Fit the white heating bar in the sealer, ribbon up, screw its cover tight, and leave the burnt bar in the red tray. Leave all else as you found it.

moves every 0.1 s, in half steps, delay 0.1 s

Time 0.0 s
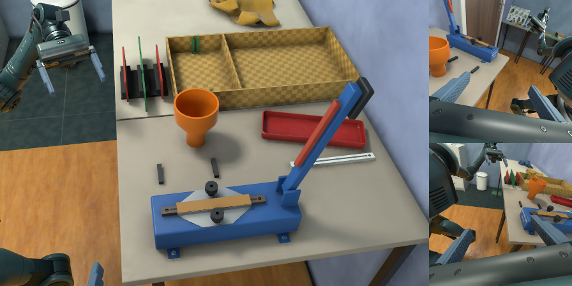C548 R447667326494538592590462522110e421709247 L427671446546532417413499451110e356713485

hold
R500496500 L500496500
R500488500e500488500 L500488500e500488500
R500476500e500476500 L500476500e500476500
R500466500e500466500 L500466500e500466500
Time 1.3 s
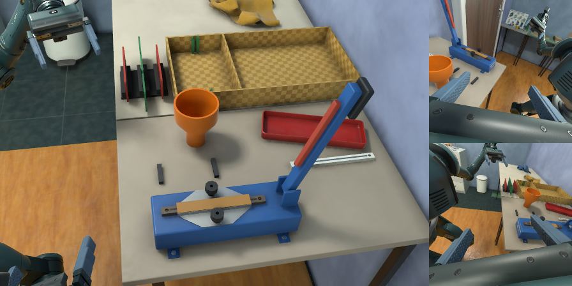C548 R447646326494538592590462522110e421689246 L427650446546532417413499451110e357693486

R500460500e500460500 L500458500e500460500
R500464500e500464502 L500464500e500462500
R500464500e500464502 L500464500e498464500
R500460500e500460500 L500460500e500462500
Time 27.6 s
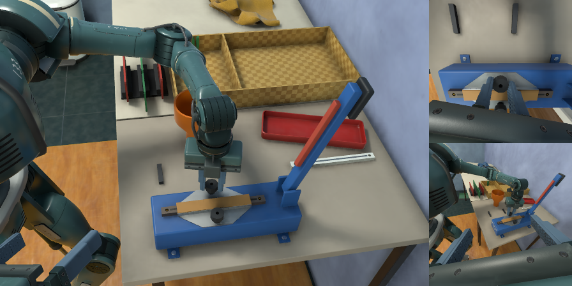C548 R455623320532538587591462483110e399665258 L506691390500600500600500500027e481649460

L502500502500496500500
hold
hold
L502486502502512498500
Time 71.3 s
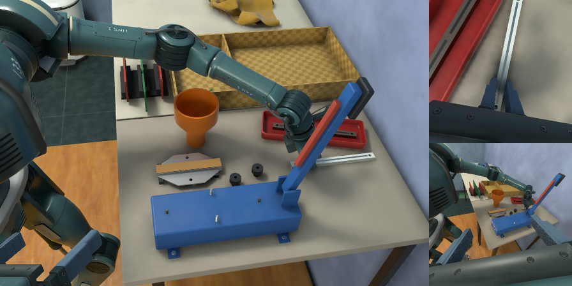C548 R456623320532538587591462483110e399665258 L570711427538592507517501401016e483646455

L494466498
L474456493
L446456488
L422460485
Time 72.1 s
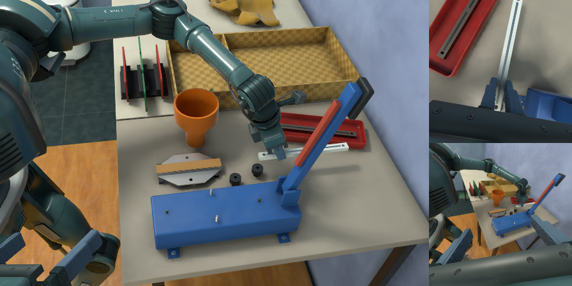C548 R456623320532538587591462483110e399665258 L545697421538592506517500401016e478639474

L393482478e485488529
L395480472e491482518
L399480466e498486506
L401480458502500502500e506496490
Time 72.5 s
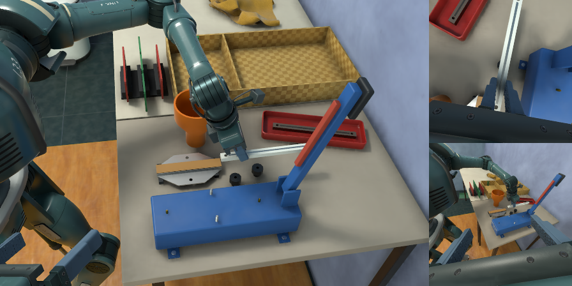C548 R455623320532538587591462483110e399665259 L521693415538592506517500401016e474636482

L408478447e517496471
L416478433
L427478421
L443480408
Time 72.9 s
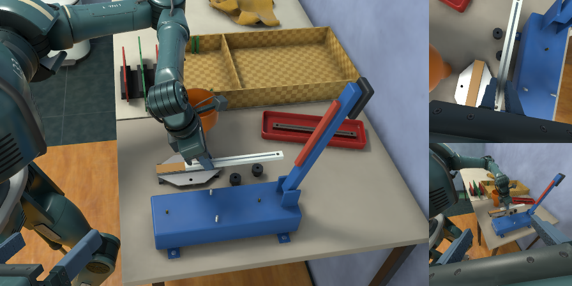C548 R456623320532538587591462483110e399665258 L502688402538592507517500401016e477635476

L458486404
L471500417
L480516435
L489526462
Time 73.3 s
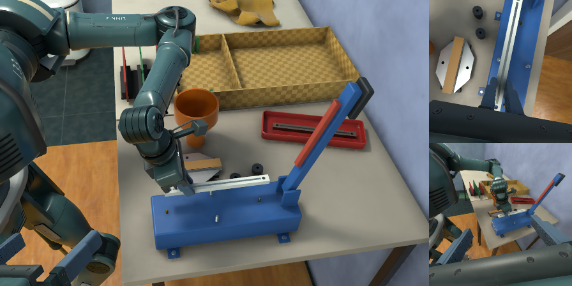C548 R456623320532538587591462483110e399665258 L494687383537592507517501401016e484635456

L495528484
L498518496
hold
hold
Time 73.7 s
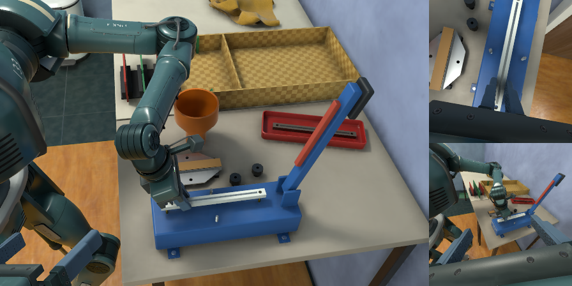C548 R456623320532538587591462483110e399665258 L493691380537593507517501401016e484638450

L500500500
L502504498
L502508496
L500510496
L500510496
L500510498
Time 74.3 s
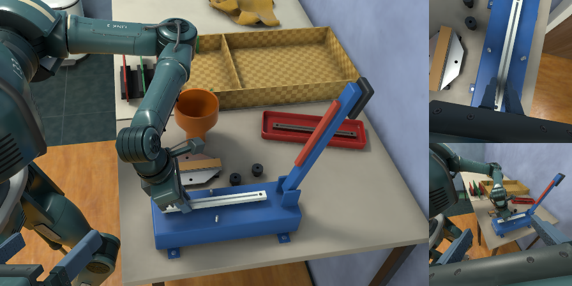C548 R456623320532538587591462483110e399665258 L493693379537593507517501401016e484639449

L500512500
L500512500
L500510500
L500510500
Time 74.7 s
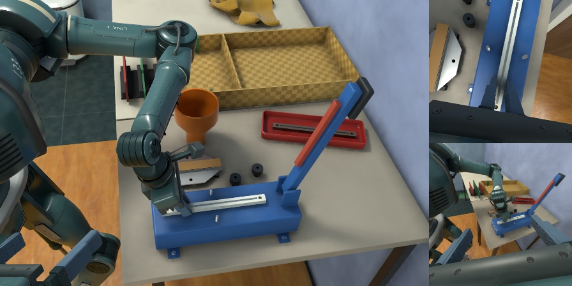C548 R456623320532538587591462483110e399665258 L493695379537593507517501401016e484640449

hold
L500500500
hold
hold
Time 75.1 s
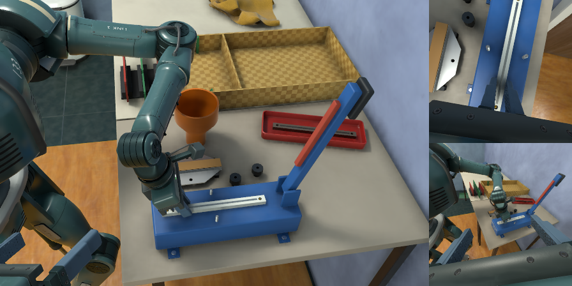C548 R456623320532538587591462483110e399665258 L493696379537593507517500401016e484641449

hold
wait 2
L500500500500500500520
hold
hold
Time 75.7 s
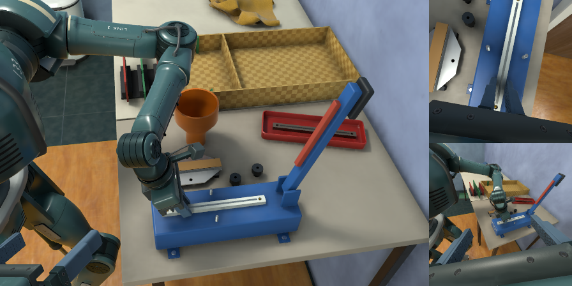C548 R456623320532538587591462483110e399665258 L493696379537593507517500401021e484641449

hold
hold
hold
L498494500
L496484500
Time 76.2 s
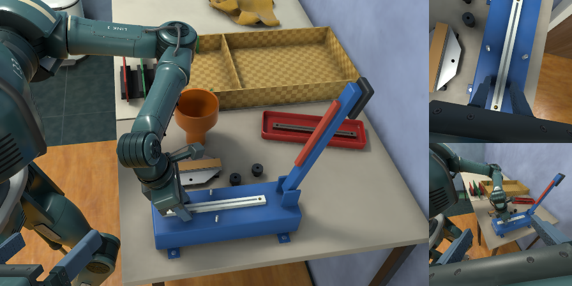C548 R456623320532538587591462483110e399665258 L493696379537593507517500401036e484641449

L494474504
L496472512
L495478526500500500505
L490490548500500498500
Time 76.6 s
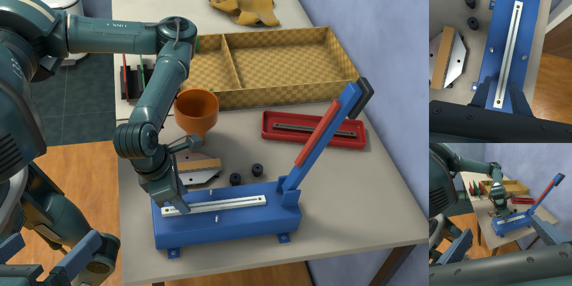C548 R456623320532538587591462483110e399665258 L492690381537593507517500401037e484638450

L486504566
L483516579
L481524587500500498500
L481528587
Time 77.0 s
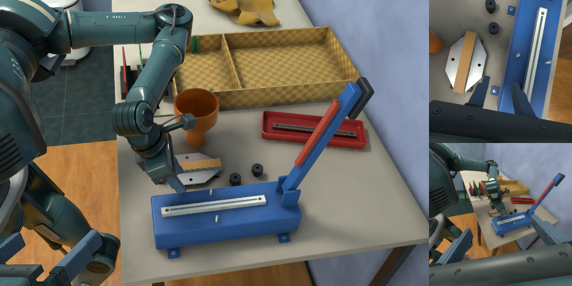C548 R456623320532538587591462483110e399665258 L488692396538592506517500401041e482639464

L483528581
L485528570e461504569
L488524554502498498500e470502551
L493520536e479506533
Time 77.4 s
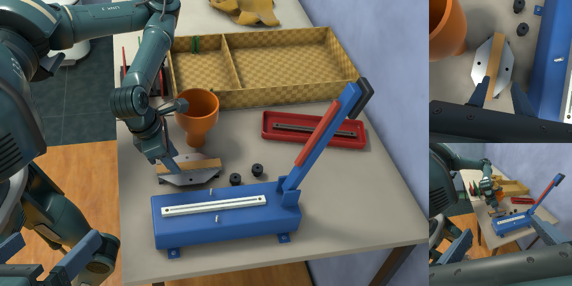C548 R456623320532538587591462483110e399665258 L484698413539592506517500401041e473641482

L495514518500500500500e487504518
L498506506
hold
hold
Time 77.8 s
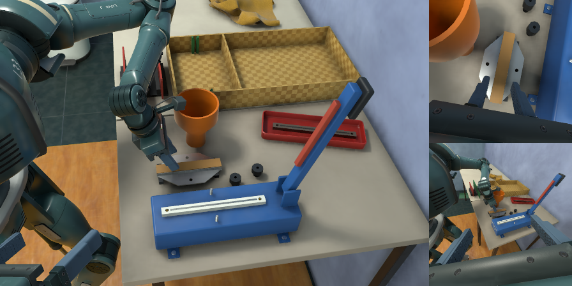C548 R456623320532538587591462483110e399665258 L483700416540592506517500401041e470641487

hold
hold
L504500500
hold
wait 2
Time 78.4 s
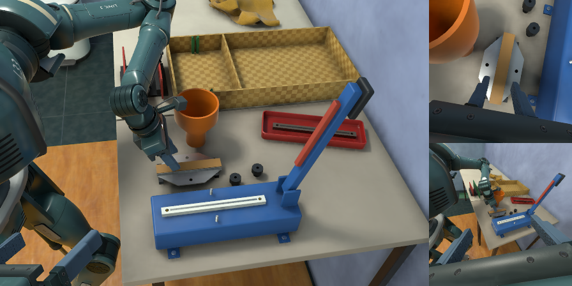C548 R456623320532538587591462483110e399665258 L484700416540592507517500401041e470641487

L502512500
L504524500
L508526500
L508524502
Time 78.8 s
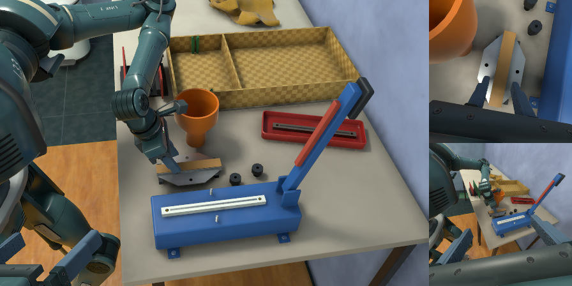C548 R456623320532538587591462483110e399665258 L485703416540592506517500401041e470643487

L508522502
L508518500500500500479
L504510500
L500504500
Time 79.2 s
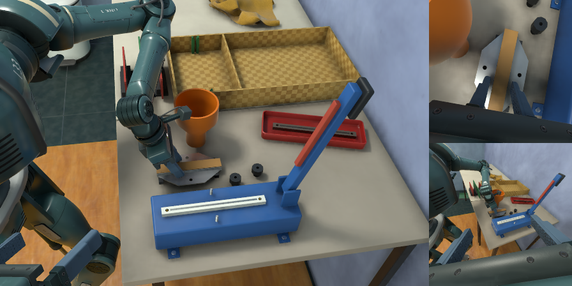C548 R456623320532538587591462483110e399665258 L486708417539592507517500401034e469645487

hold
L500500500
hold
L500500500500500502493
L500500500500500502504
hold
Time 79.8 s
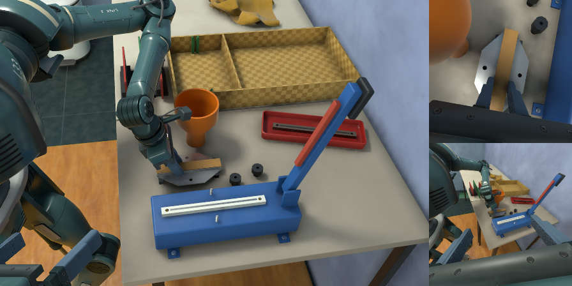C548 R456623320532538587591462483110e399665258 L486708417539592507517500401026e469645487

L500502500500500500500
hold
L500500500
L500498500
L500486500
L502468498
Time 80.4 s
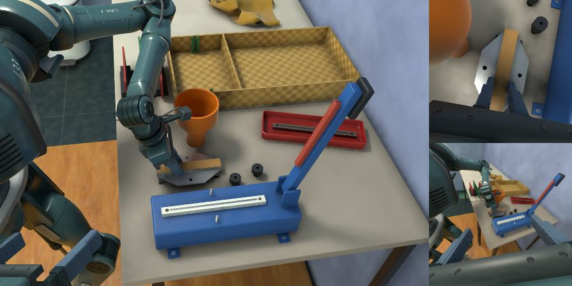C548 R456623320532538587591462483110e399665258 L486707417539592507517500401026e469645487

L504446490
L507432480e517464485
L516430459e532460459
L524436437
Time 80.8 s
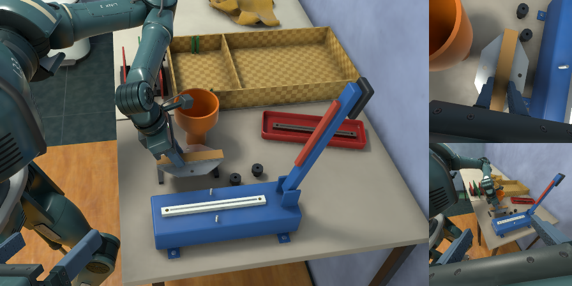C548 R456623320532538587591462483110e399665258 L488695413539592507517500401026e471640485

L531448421
L535460415
L535472411
L533482413
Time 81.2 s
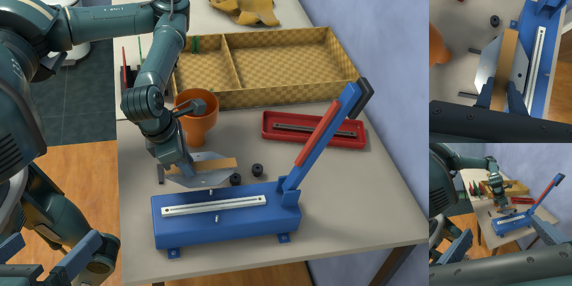C548 R456623320532538587591462483110e399665258 L495685396539592507517501401026e480634469

L529498427
L522512445
L513522468
L507524486
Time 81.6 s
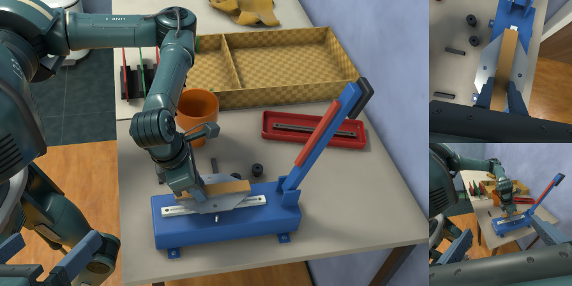C548 R456623320532538587591462483110e399665258 L501685381539592507517501401026e484634453

L502514496
hold
L498500500
hold
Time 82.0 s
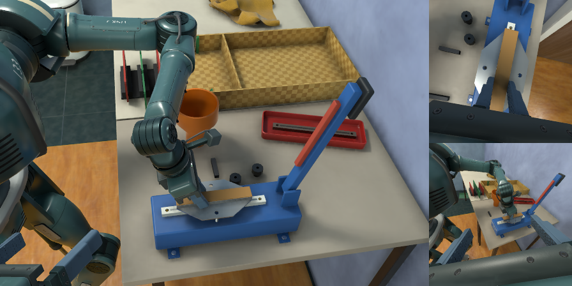C548 R456623320532538587591462483110e399665258 L501688380539592507517500401026e484636451

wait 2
L502502500500500498500
L504506502
L504510502
L502510500
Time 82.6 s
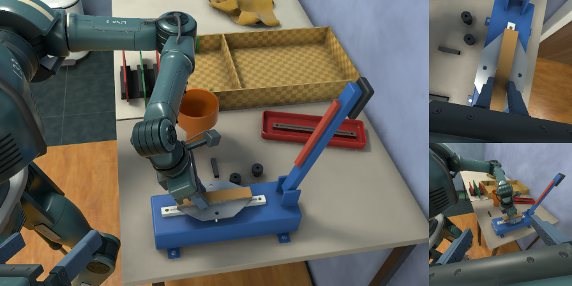C548 R456623320532538587591462483110e399665258 L502688380540591507517500401026e484636452

L500510500
L500510500
L500510500
L500510500
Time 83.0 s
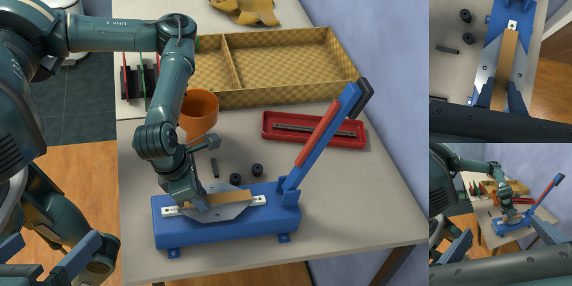C548 R456623320532538587591462483110e399665258 L502691381540591507517500401026e484637452

L500510500
L500512500
L500512500
L500510500
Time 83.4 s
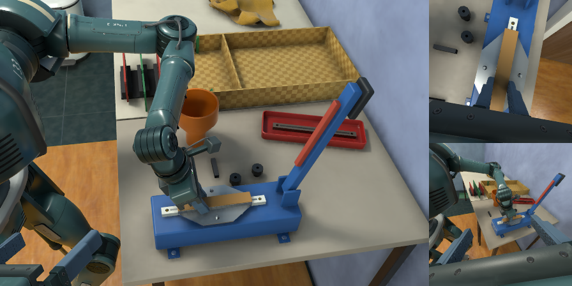C548 R456623320532538587591462483110e399665258 L502693381540591507517500401026e484639452

L500510500
L500508500
L500500500
hold
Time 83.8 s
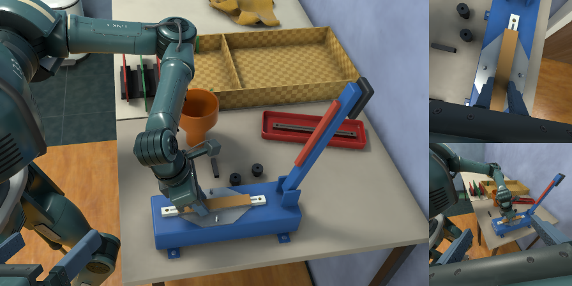C548 R455623320532538587591462483110e399665258 L502695381540591507517500401026e484640452

hold
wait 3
L500500500500500500515
hold
hold
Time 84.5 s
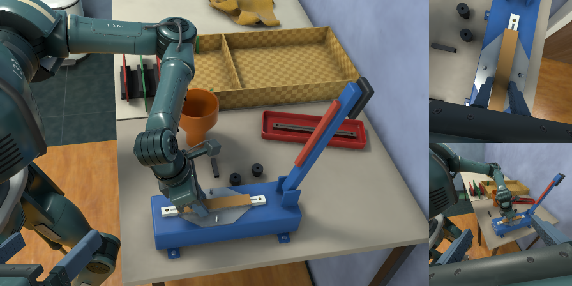C548 R456623320532538587591462483110e399665258 L502695381540591507517500401035e484640452

hold
hold
L498492500
L496480500
L500472504500498502500
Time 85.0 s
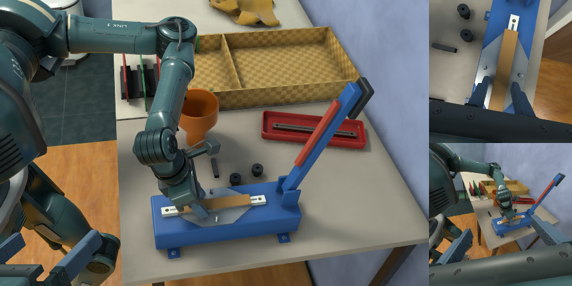C548 R456623320532538587591462483110e399665258 L501694381540591507517500401041e484639452

L506470512498494504500
L519478529496490510500
L530490547493484518500
L542502562491480522500
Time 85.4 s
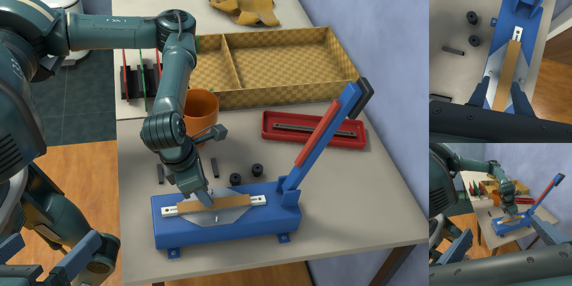C548 R455623320532538587591462483110e399665258 L504688385534594507523499403041e484637455

L549514570491478524500
L551522572491478524500
L549528570491478522500
L540534560491478522500
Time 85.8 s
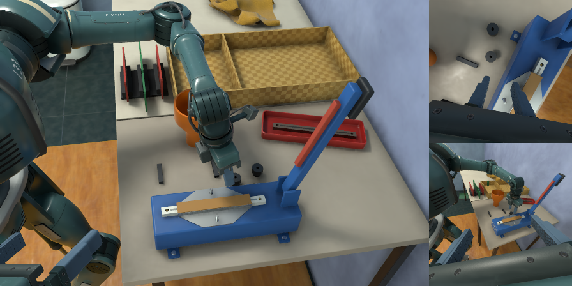C548 R456623320532538587591462483110e399665258 L515692400516599505539498408041e480639467

L530540545493480522500
L519538527495484516500
L508532510496488510500
L500520502
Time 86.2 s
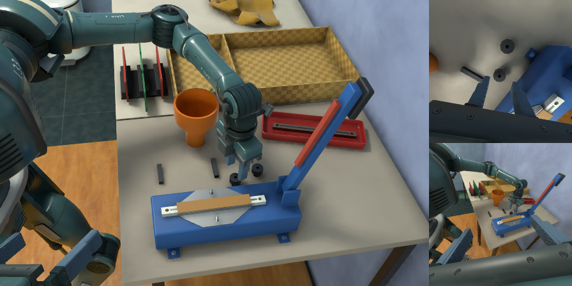C548 R456623320532538587591462483110e399665258 L521700409502600501552500415041e478643471

L500506500500498502500
L500500500
hold
hold
hold
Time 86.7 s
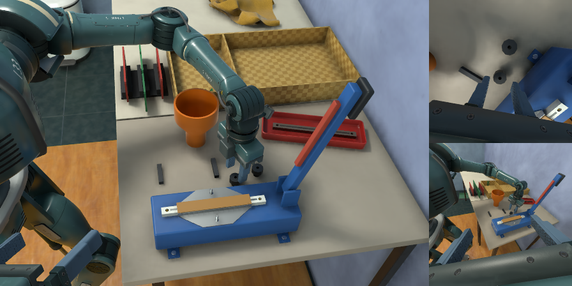C548 R456623320532538587591462483110e399665258 L521702409500600500553500416041e478645471

L500510500500490500500
L500522502500478500500
L500528502500466498500
L500526502500460498500
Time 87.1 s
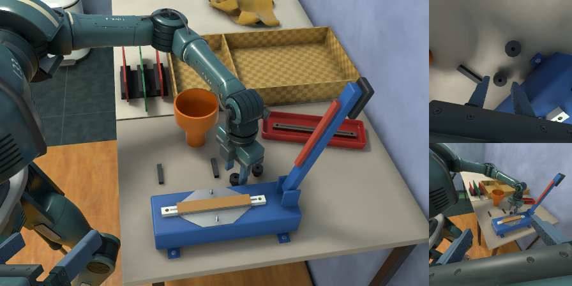C548 R456623320532538587591462483110e399665258 L521705409500600500563500422041e478646471

L498522500500464500500
L500518500500472500476
L500510500
hold
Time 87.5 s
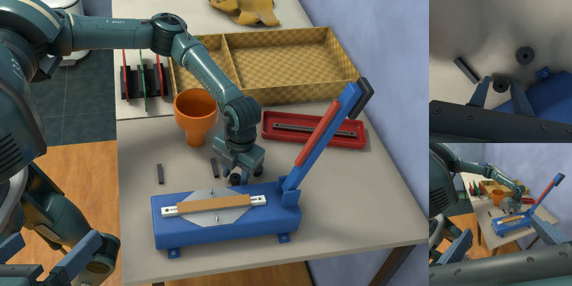C548 R456623320532538587591462483110e399665258 L520709409501600500580500440034e477649471

L500500500500500500500
hold
hold
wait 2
L500486500500498500500
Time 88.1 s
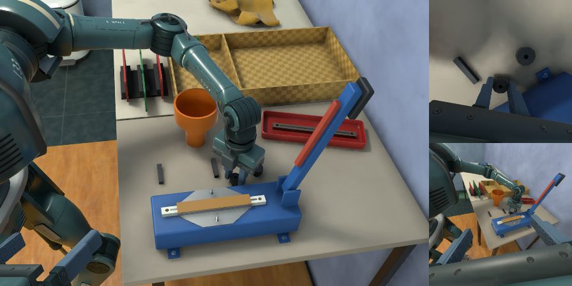C548 R456623320532538587591462483110e399665258 L520709409501600500580500440027e477649471

L500468498498496500500
L498446498500492500500
L496430496500488500500
L493426480500488500500
